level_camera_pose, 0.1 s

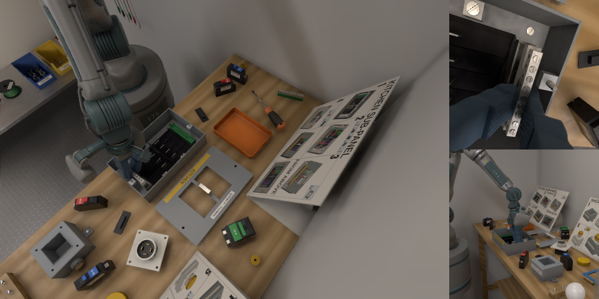R -284 654 257, -15 97 -18, -61 -23 -76, 9. Base. Camera 713, 0 89 45, 100 1 0
R429663314485597482439477424009 B500500500

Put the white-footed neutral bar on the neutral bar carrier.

R429666315485597482439477424000
